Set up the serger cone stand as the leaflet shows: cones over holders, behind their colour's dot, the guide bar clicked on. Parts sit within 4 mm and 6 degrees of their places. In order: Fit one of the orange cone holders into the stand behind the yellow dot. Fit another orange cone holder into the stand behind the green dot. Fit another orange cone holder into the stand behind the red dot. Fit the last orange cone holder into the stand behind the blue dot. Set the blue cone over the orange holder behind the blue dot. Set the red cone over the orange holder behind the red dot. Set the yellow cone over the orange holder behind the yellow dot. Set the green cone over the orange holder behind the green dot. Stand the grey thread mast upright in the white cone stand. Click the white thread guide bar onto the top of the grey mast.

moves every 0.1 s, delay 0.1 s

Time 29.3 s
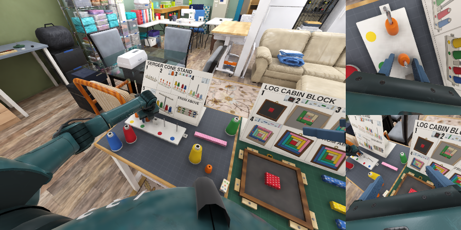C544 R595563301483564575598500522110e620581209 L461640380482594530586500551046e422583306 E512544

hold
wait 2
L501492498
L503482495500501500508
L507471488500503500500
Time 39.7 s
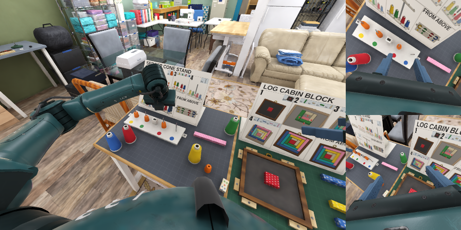C544 R595563302482564574597500523110e620581210 L489596353506591542599500487054e415566312 E512544

L514510449500502500500e505498503
L514511448500503500500e508492506
L514511449499503500500e511485510
L516511450499503500500e520481513
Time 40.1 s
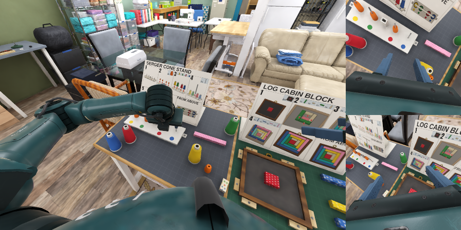C544 R595563302482564574597500523110e620581210 L495599329507590543599500483054e418566313 E512544

L519512451499503500500e530482514
L527515459499503500500e541485513
L535518470500503500500e547496509
L543520485500504500500e547506503
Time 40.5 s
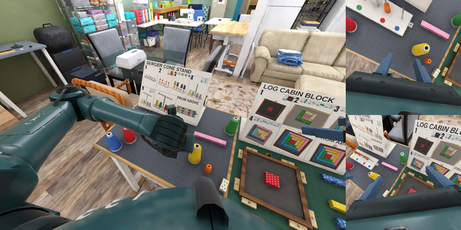C544 R595563302483564574597500523110e620581210 L503604309509590542598500478054e430558319 E512544

L547521498499504500500
L548523504
L546526504500502499500
L538531499500502499500
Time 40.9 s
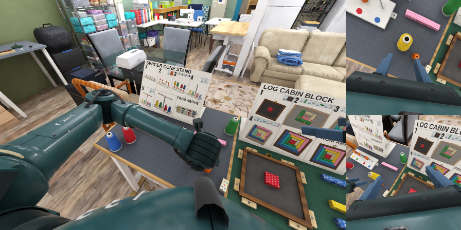C544 R595563302483564574597500523110e620581210 L523613305510591541597501474054e450562318 E512544

L528533493500502500500
L517528491
L509520492
L504510496
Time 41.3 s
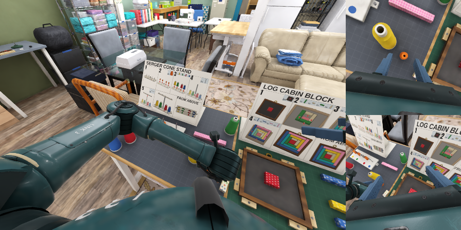C544 R595563302483564574597500523110e620581210 L535626303511590541596501472054e461569314 E512544

hold
hold
L500508503
L501517506500501499500
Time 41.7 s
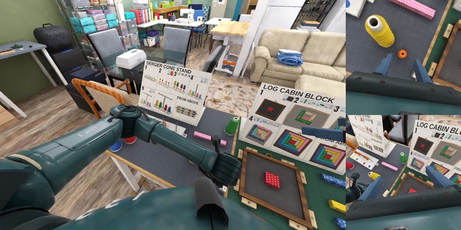C544 R595563302483564574597500523110e620581210 L536628302512590541596500472054e462570313 E512544

L501525508
L501527507
L501522505
L501515503500500500463
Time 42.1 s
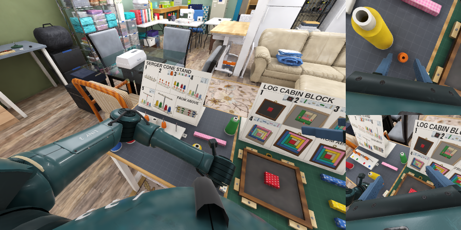C544 R595563302483564574597500523110e620581210 L537636304513590541596500471054e461574311 E512544

L500509502
L500504501
L500501500
hold
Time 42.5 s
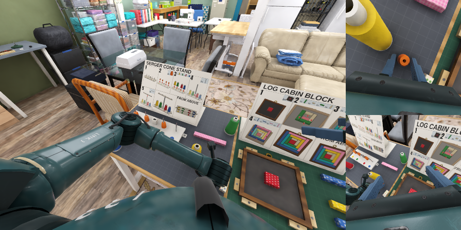C544 R595563302483564574597500523110e620581210 L537642306512590541596500471033e461576310 E512544

hold
hold
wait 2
L499492501
L497482502
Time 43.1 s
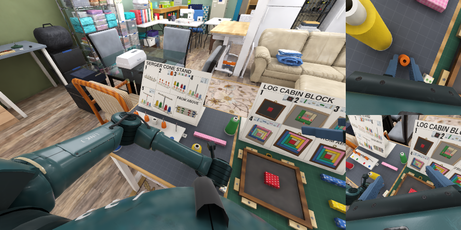C544 R595563302483564574597500523110e620581210 L537642306513590541596500471027e461576310 E512544

L492470502500501500500e492482511
L485462499500502500500
L474462491500502500500
L464467486500502501500
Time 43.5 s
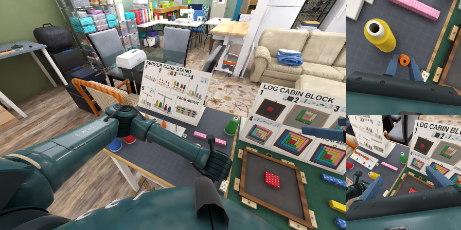C544 R594563302482564574597500523110e620581210 L533631306514590541595499470027e458569314 E512544

L458473491500502501500
L458477502500502501500
L469482524500502500500
L482487542500502500500
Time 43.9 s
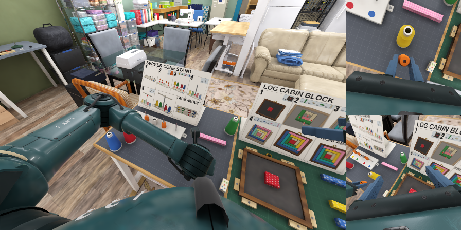C544 R595563302482564575597500523110e620581210 L517618303515590541594499467027e443563318 E512544

L489489552500502501500e469479502
L492490554500502501500e476480501
L493490554500502500500e480485499
L493490554e484487499
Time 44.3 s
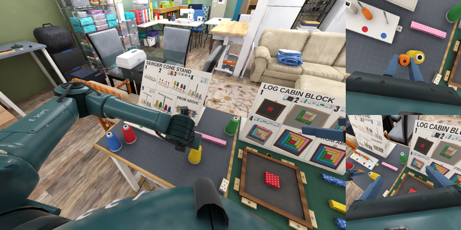C544 R595563302482564575597500523110e620581210 L511613323515590540593500464027e429555319 E512544

L493492554500502500500
L492497552500502500500
L490508546
L489520538
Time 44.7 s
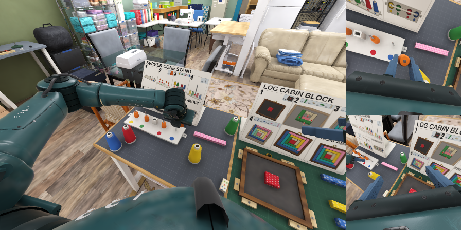C544 R594563302482564574597500523110e620581210 L508610346516591539592500461027e424551319 E512544

L490523525
L493518513
L497510505
L499504501
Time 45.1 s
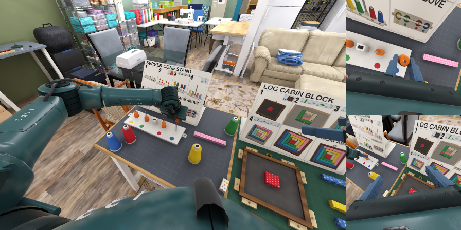C544 R595563302483564574597500523110e620581210 L504618358517591539592500461027e423554318 E512544

L500501499500501500500
hold
L500500500
L500501500
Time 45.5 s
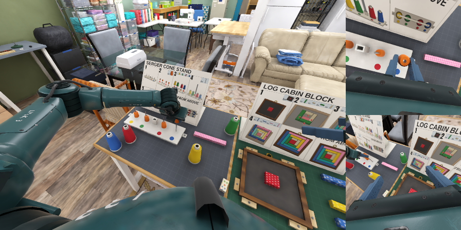C544 R595563302483564574597500523110e620581210 L504619358517590539592500460027e423555318 E512544

L499504500
L498508499
L498510500
L499512500
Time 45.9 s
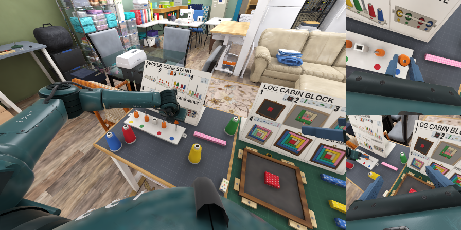C544 R595563302483564574597500523110e620581210 L503621358517590539592500460027e423556317 E512544

L500515500
L501519500
L500525500
L500529500e505511498
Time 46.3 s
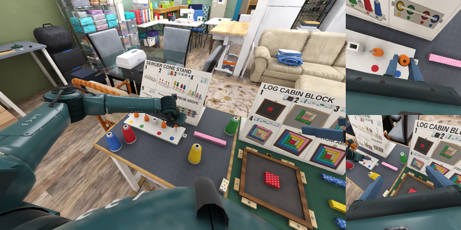C544 R595563302483564574597500523110e620581210 L503629358517591539592500460027e424559317 E512544

L500527500
L500520500
L500512500
L500506500500500500519
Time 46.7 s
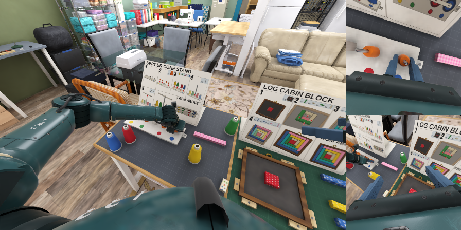C544 R595563302483564574597500523110e620581210 L503639358517590539592500460027e426564316 E512544

hold
hold
L500500500
hold
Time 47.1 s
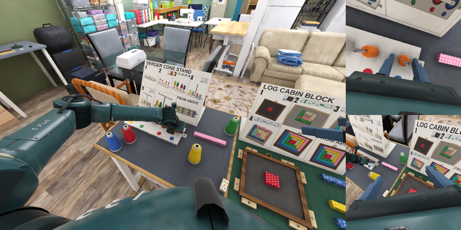C544 R595563302483564574597500523110e620581210 L503640358517590539592500460046e426565316 E512544

hold
L499492498500499500500
L496484495500497500524
L489474491500495500500
L480468487500494500500
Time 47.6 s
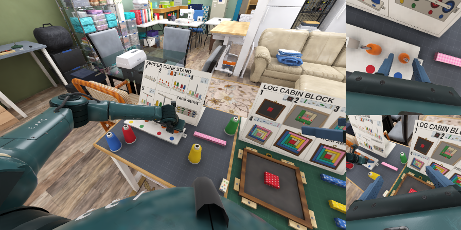C544 R595563302482564574597500523110e620581210 L503637357516590539592500462049e425563316 E512544

L468469485500494500500
L458474485499493500500
L454478485499493500500e458483484
L452481485499493501500e459483481
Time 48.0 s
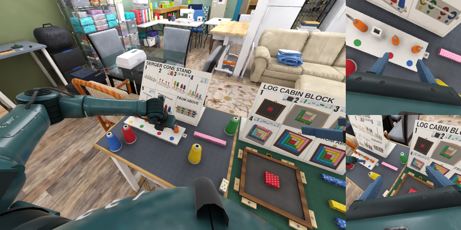C544 R595563302482564575597500523110e620581210 L490624351513591540596499471070e411557313 E512544

L451481485499493501500e459484477
L451481485499493500500
L452481485500493500500
L452481485500493500500
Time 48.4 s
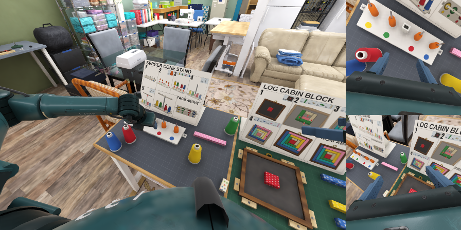C544 R595563302482564574597500523110e620581210 L467614344508591541598499482070e393550303 E512544

L451481485499493501500
L451482485499494501500
L451486484499494500500
L453492485499494500500
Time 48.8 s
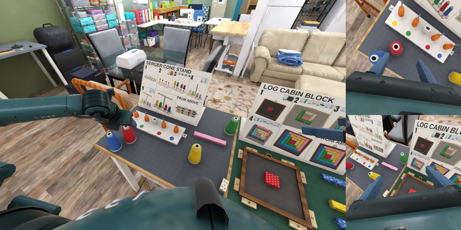C544 R595563302482564575597500523110e620581210 L446606338504591541600500491070e378545286 E512544

L458506487500495501500
L465519488500497501500
L475522492
L486517496
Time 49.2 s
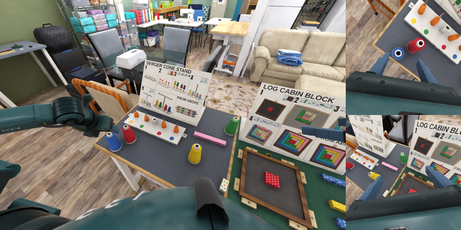C544 R595563302482564574597500523110e620581210 L429610332501591541600500498070e369542268 E512544

L494510498
hold
hold
hold
L500505502
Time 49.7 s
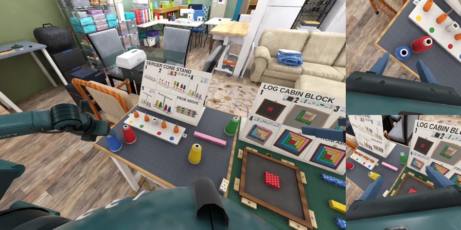C544 R595563302482564574597500523110e620581210 L426613332501591541600500498070e368542265 E512544

L500512505
L500520508
L500525510
L500523508
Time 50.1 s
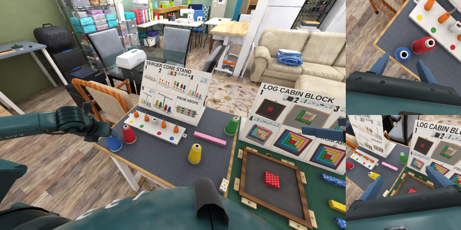C544 R595563302483564574597500523110e620581210 L426617333501591541600500498070e369543268 E512544

L500520506
L500514504
L500511503499500499462
L500507502
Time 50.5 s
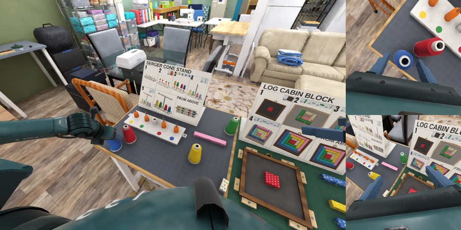C544 R595563302483564574597500523110e620581210 L426626336501591541600500498070e371546273 E512544

L500503500500500500500
L500500500
hold
hold
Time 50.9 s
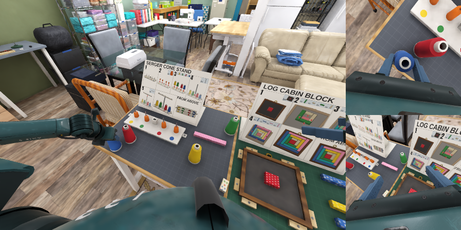C544 R595563302483564574597500523110e620581210 L426629337501592540600500498046e371546273 E512544

L500500500
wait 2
L502492500500501500500
L507483498500502500500
L518477490500504500500
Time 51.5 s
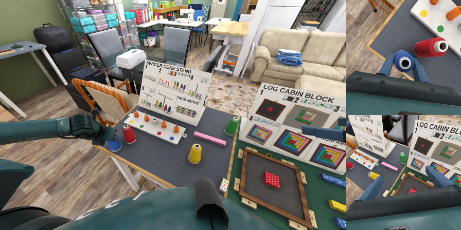C544 R595563302483564574597500523110e620581210 L426629337501592540600500498045e371546273 E512544

L529477479500505500500
L537480471500505500500e504498510
L542484468500506500500
L546486473500507500500
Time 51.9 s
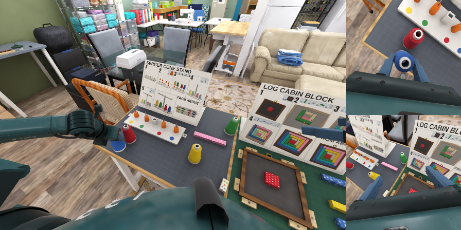C544 R595563302483564574597500523110e620581210 L438619329504592540600500491045e371545274 E512544

L550487481500507500500
L551487497500507500500
L551488514500507500500e537504549
L547490528500507500500e539499544
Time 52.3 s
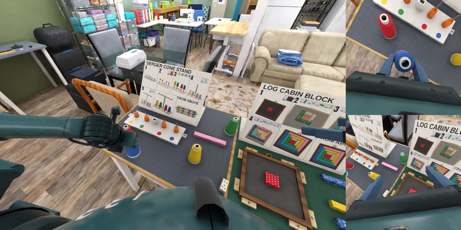C544 R595563302483564574597500523110e620581210 L458613321508591540598500480045e380549290 E512544

L542490537500506500500
L539491540500506499500
L539491541501506499500
L539491540501506500500
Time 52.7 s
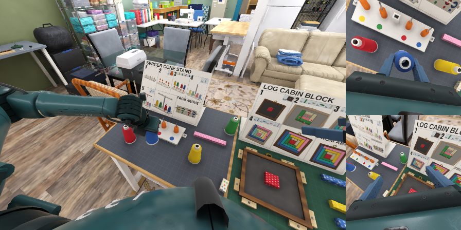C544 R595563302483564574597500523110e620581210 L477609335511592538596500471045e397548306 E512544

L539491540500506500500e536496521
L537493538500505499500e536495518
L535495534501505499500
L529499523
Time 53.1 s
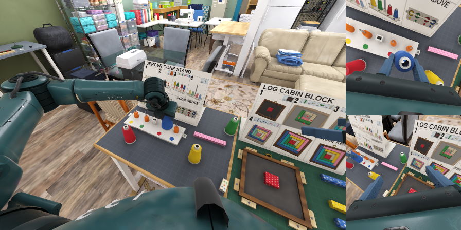C544 R595563302483564574597500523110e620581210 L494606352515592537593500463045e413547315 E512544

L521501513
L510502505
hold
hold
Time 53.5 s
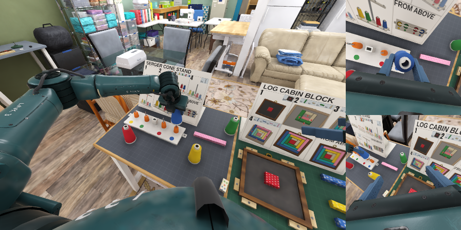C544 R594563302483564574597500523110e620581210 L504605359516591538592500461045e422548318 E512544

hold
L500500500
L500504500
L500510499
L499517499
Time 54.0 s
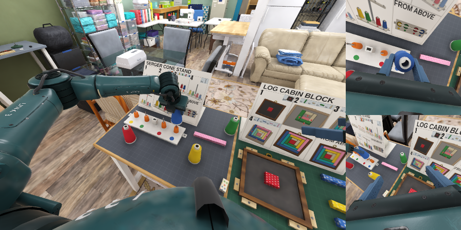C544 R595563302483564574597500523110e620581210 L504606359516591538592500461045e422548318 E512544

L499523499
L500524500
L500522500
L500518500
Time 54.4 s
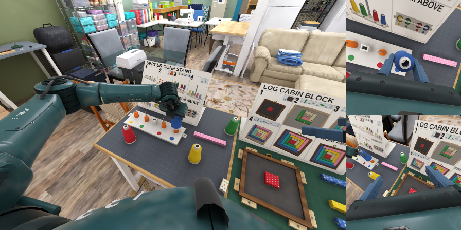C544 R595563302483564574597500523110e620581210 L503615359516591538592500461045e423553318 E512544

L500518499
L500516500
L500514500
L500511500
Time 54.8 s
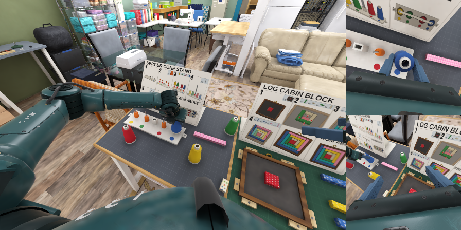C544 R595563302483564574597500523110e620581210 L504623359516591538592500461045e424557317 E512544

L500507500
L500504500500500500517
hold
hold
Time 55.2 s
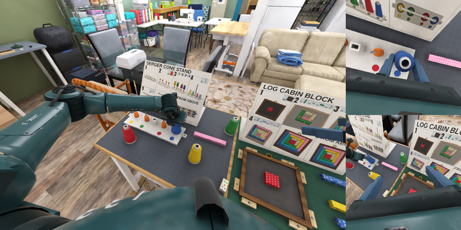C544 R595563302483564575597500523110e620581210 L504626359516591538592500461045e424558317 E512544

L500499500
hold
hold
hold
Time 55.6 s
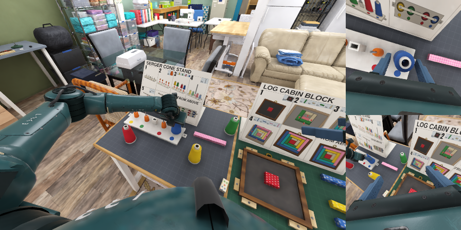C544 R595563302483564574597500523110e620581210 L504627359516591538592500461062e424559317 E512544

hold
L499492499
L498483498500498500500
L497471496500496500500e494483502
L494461494500495500508
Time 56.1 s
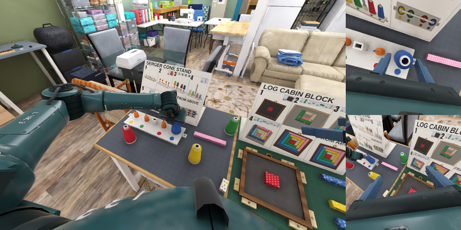C544 R595563302483564574597500523110e620581210 L503622358515591538593500463062e423557317 E512544

L484457491500494500500
L473461489500493500500
L462472489500493500500
L454483489500493500500
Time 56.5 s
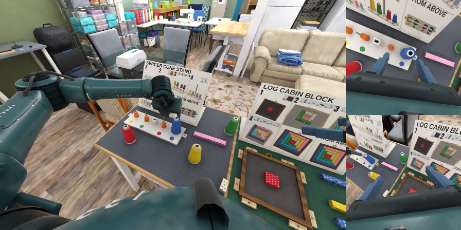C544 R595563302482564574597500523110e620581210 L496606355512591540595500470070e416548316 E512544

L449493489500494501500
L447497490500494501500e457494474
L448500490499494500500e460495471
L448501489499494500500e460495467
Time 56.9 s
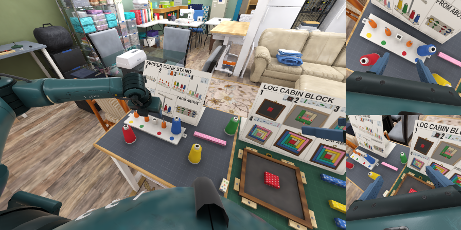C544 R595563302482564575597500523110e620581210 L473601350508591541598500480070e398545307 E512544

L448505489500494500500
L450510490500495500500
L457520491500497500500
L465526492500498501500
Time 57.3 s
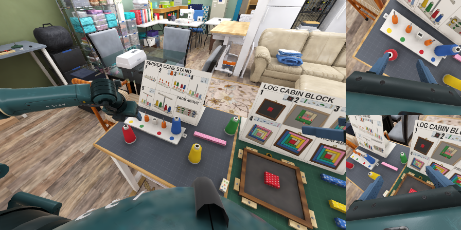C544 R595563302482564575597500523110e620581210 L451604345505591541599500488070e382544292 E512544

L477525494
L488518497
L494510499
hold
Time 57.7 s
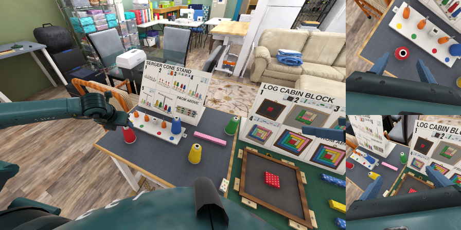C544 R595563302482564574597500523110e620581210 L442613343504591541599500489070e376546284 E512544

hold
hold
L501505502
L501512504
L501520506500499499500
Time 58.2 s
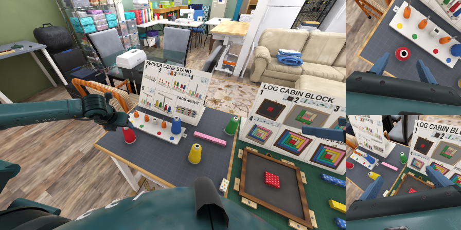C544 R595563302483564574597500523110e620581210 L442615344504591541599500489070e376546284 E512544

L501525509
L500524508
L500519506
L500514504
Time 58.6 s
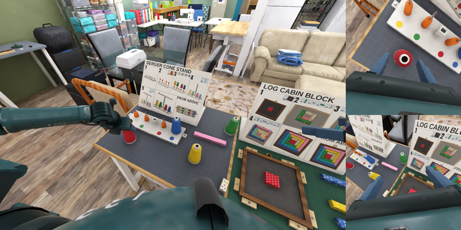C544 R595563302483564574597500523110e620581210 L442625347504591541600500490070e378549287 E512544

L501511502500500500462
L500507501e503499504
L500503501
hold
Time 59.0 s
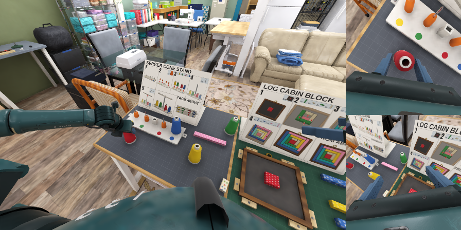C544 R595563302483564574597500523110e620581210 L442629348504591541600500490052e380551288 E512544

hold
hold
L502493501500502500500
L505485502500505500500
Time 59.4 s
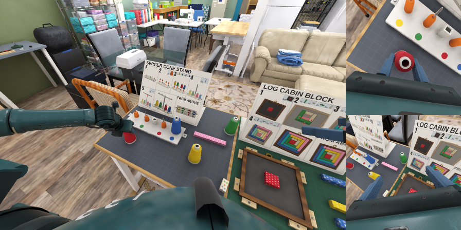C544 R595563302483564574597500523110e620581210 L442629348504591541600500490044e380551289 E512544

L513477506500510500500
L522473509500513500500
L532472514500515500500
L539475517500517500500
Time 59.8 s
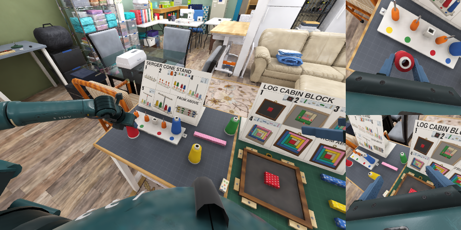C544 R595563302483564574597500523110e620581210 L449619351511591540597500475044e381548290 E512544

L542477519500517500500
L543476519501517500500
L543476518501517500500e526491525
L542478518500517500500
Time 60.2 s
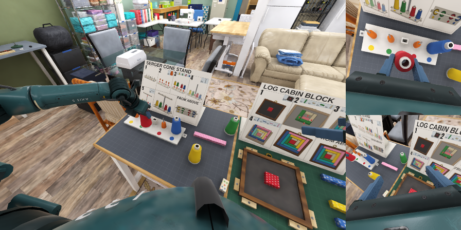C544 R595563302483564574597500523110e620581210 L468609359521591536587500451044e390547300 E512544

L539485518500514500500
L536493516500511500500
L527502512501507500500
L516507507
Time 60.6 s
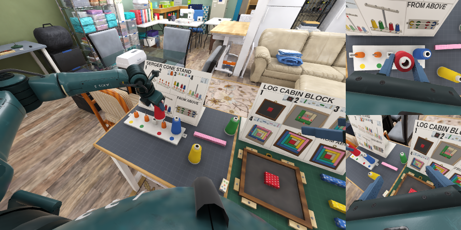C544 R595563302483564574597500523110e620581210 L484604366527591531576500435044e403545310 E512544

L506506503
L501502501
hold
hold
L500506500
